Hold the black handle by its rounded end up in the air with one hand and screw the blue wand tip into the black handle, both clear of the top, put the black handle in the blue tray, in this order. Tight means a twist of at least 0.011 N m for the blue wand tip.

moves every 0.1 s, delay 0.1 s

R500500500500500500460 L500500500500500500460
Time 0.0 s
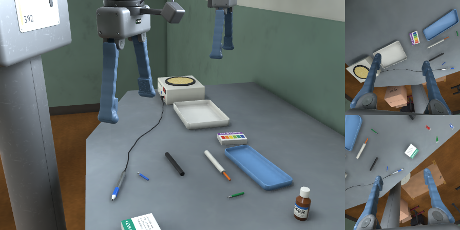C522 R482555390500600500462500407124e426501329 L537551489500600500462500407124e501505562

R500501501500505500460 L496504495500502500460
R500504502500514500460 L489511487500506500460
R500507504500526500500 L480521476500511500460
R500510506500537500460 L471530466500516500460
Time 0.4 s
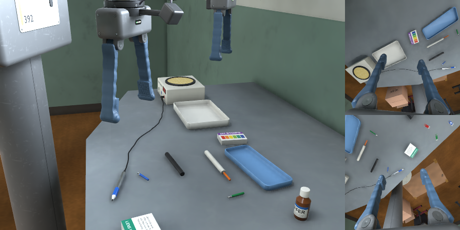C522 R482556391500600500451500413084e427502329 L534554486500600500457500410084e502507561

R500511507500544500460 L465535458500519500460e504529474
R500513508500548500460 L461538454500521500460e504533469
R501513507500550500478 L460539453500521500460e502535465
R501513507500551500500 L460540453500522500460e500536463
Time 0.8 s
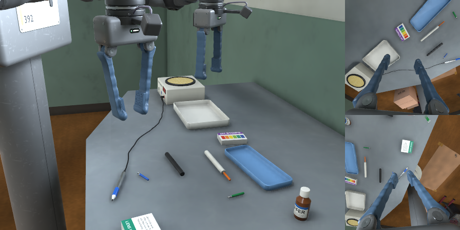C522 R482560393500600500415500447022e429507330 L523565472500600500439500421049e503516552

R501513508500551500500 L460540453499522500479e498537461
R500513508500551500500 L460540452499522500500e496537460
R500514508500551500500 L461542453499522500500e493538459
R500514508500552499500 L462544455500522500500e489540459
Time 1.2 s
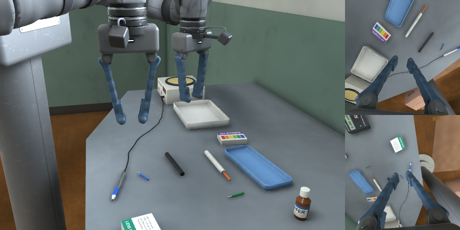C522 R482564396499600500400499500022e430513332 L510578457500600500422500438028e502528539

R500514508500552499500 L466546460500521500500e485543463
R500513508500551499500 L472548467499519500500
R500513508500551500500 L478545475499517500500
R501513508500551500500 L485539482499513500500
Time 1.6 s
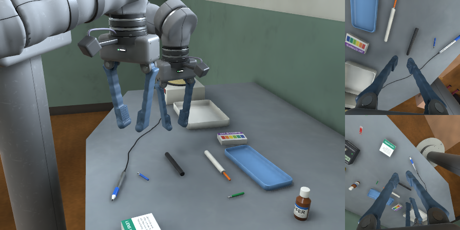C522 R482568398500600500412500548022e431518333 L502591447500600501411500454028e499537530

R501513508500551500500 L490527489499509499500
R501513508500552500500e503513505 L494516494
R500513508500552500500e503510504
R500513508500551500500e503507504 L499502499500501500500
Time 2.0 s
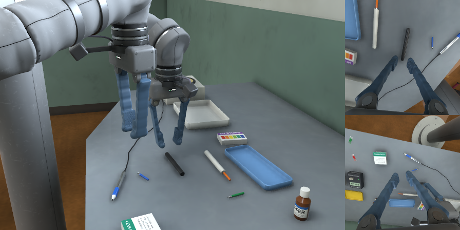C522 R483572400500600500451500587022e432524335 L498600443500600500407500463028e495546526

R500514508500551500500e503508504
R500514508500551500500e503506503
R501513508500551500500e503508504
R501513508500551500500e503507504
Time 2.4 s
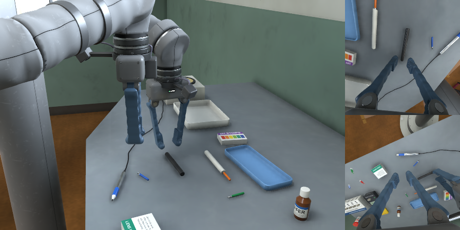C522 R483577403500600500512500599022e434527337 L498600443500600500407500464028e494546526

R501513507500549500500e503508504
R500512507500547500500e503505503
R500510506500540500500e502506503
R500508505500532500500
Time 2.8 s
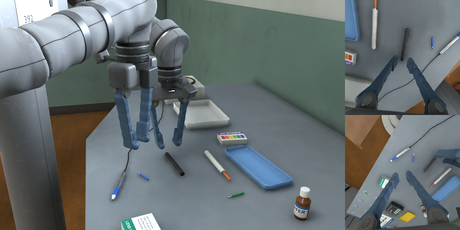C522 R483580405500600500555500584022e434528338 L498600443500600500407500464028e494546526

R500505503500522500500
R500503502
hold
R500501500500502500500
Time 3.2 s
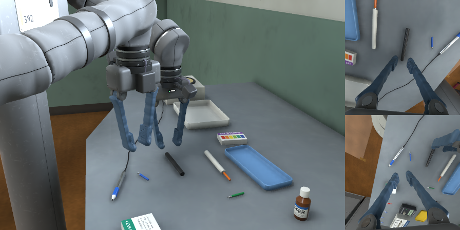C522 R483582406500600500573500568022e435530339 L498600443500600500407500464028e494546526

R500500500
hold
L500501500500500500492
L500506500
L500514500
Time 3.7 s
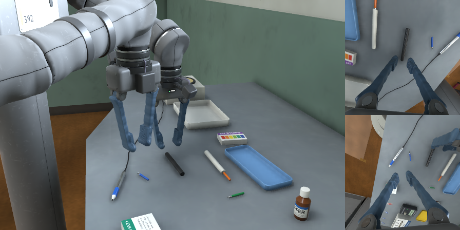C522 R483582406500600500574500567022e435530339 L498600443500600500407500464028e494546526

L500521500
L500525500e488519500
L500522500
L500516500
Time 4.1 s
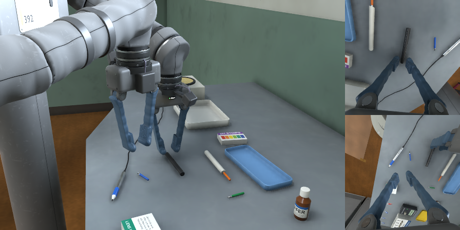C522 R483582406500600500574500567022e435530339 L498605443500600500407500464020e492550526

L500510500
L500507500
L500505500
hold
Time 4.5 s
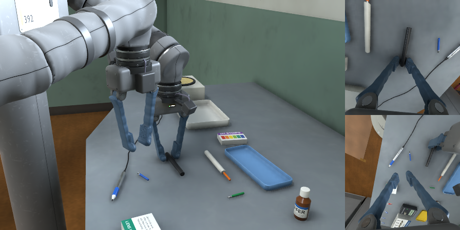C522 R483582406500600500574500568022e435530339 L498609443500600500407500464020e490553526

hold
L500505500500500500488
hold
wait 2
L500504500
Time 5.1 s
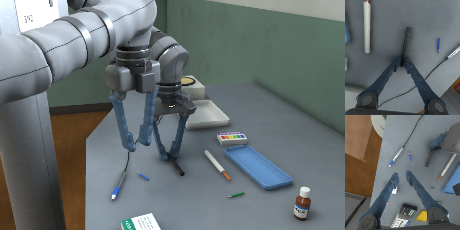C522 R483582406500600500574500568022e435530339 L498609443500600500407500464010e490553526

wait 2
L500501500
L500498500500501499500
L501494500498510496500
L501489499497520491500
L501485499496530486500
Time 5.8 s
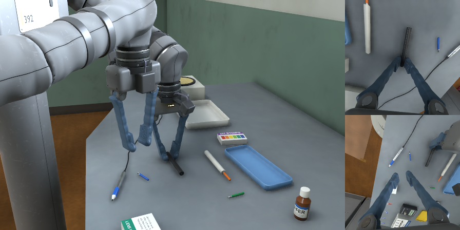C522 R483582406500600500574500568022e435530339 L499608443504600498404503472010e490553527

L502484499497537482500e496506514
L502483499498541480500e496507515
R501503503 L502483499500542478500
R503520515e510505508 L502483498502542477500
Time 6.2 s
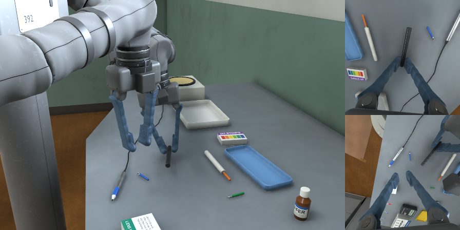C522 R483582406500600500574500568022e435531339 L499603442522597490403523513010e489554531

R506540528e519509516 L502484498504541476500
R508557535e521516521 L501488497506540475500
R507563533e518519522 L499493497508539474500
R504549523500500499500e511516516 L498500496508533477500
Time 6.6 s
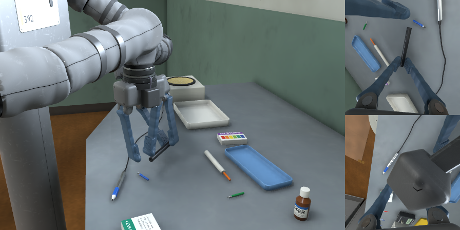C522 R485597415499600500574501568022e441535345 L500599442541589481428544553010e489555535

L498505496507526481500
L499507496505517487500
L499507498
hold
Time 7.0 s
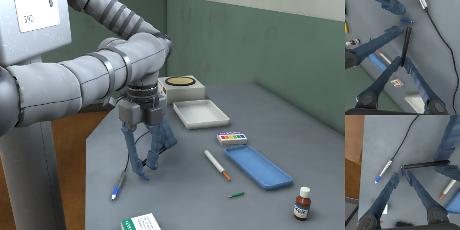C522 R485604418500600500574500567022e442537347 L499600441550583477450550570010e489555536

R500501500
L500501500
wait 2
R500503500500500500488 L498500498
R500506500 L495500496
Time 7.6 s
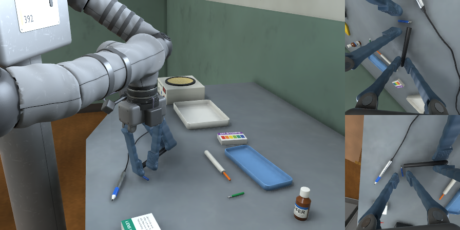C522 R485604418500600500574500568022e442537347 L499601441551583476452551571010e489555536

R500510500 L492501493
R500513500 L490502492
R500512500 L492503493
R500510500 L495504495
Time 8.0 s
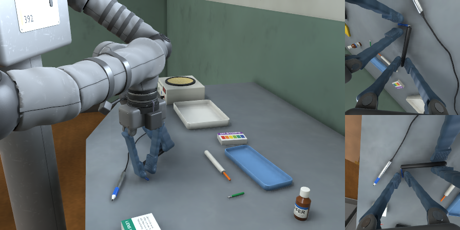C522 R485607418500600500574500568010e442538347 L497601439551583476452551571010e488556534

R500507500 L498505498
R500505500 L499505499
L500504500
R500502500 L500504500
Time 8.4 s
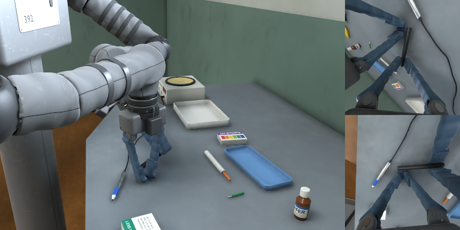C522 R485609418500600500574500567010e441540348 L496603438551583476452551571010e487557533

hold
L500502500500500500500
hold
hold
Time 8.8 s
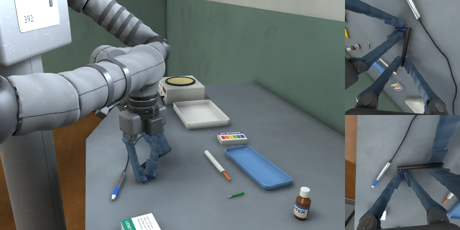C522 R485609418500600500574500568010e441540348 L496604438551583476451551571010e487557533

hold
R500502500500500500495
R500502500500500500495
R500502500500500500495
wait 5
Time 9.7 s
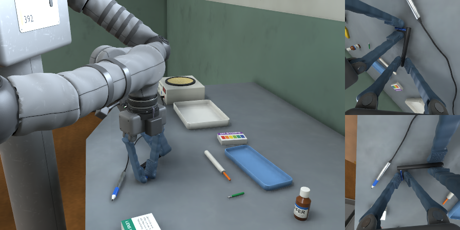C522 R485610418500600500574500568006e441540348 L496604438551583476451551571010e487557533

R500501500
L501501500500500500500
hold
hold
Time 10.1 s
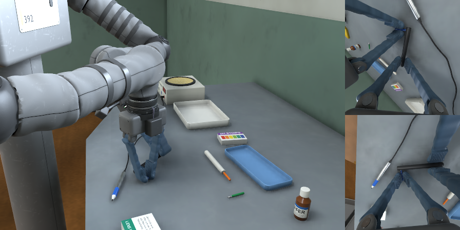C522 R485610418500600500574500568003e441540348 L496604438551583475451551571010e487557533

hold
L500497500
L501494501
L504488504
L508484507
